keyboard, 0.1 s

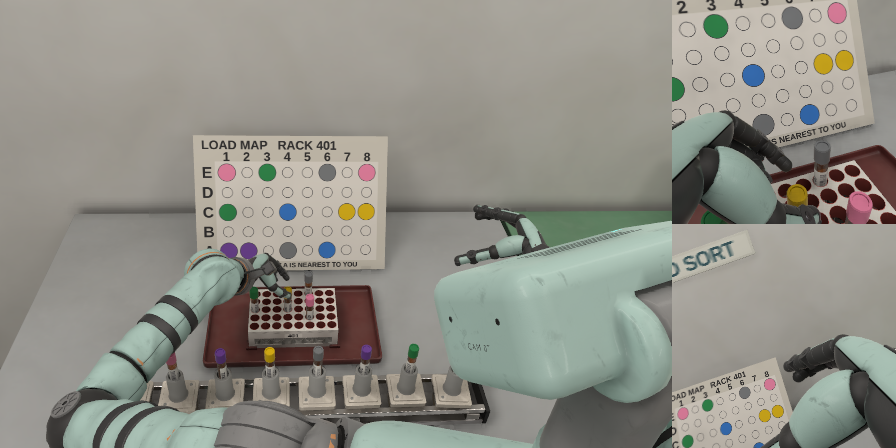R 212 492 605, -82 37 44, 41 -16 90, 81, tips 13 -10 103, 18 89 104, 3 90 105. L -61 764 768, 64 76 9, 14 0 -99, 22, tips 13 -15 104, 13 -63 106, 5 -36 62. Camera 883, 3 62 78, 100 -5 0

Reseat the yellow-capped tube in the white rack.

L> f4 x5 thumb 0 -3 0 index 0 3 0
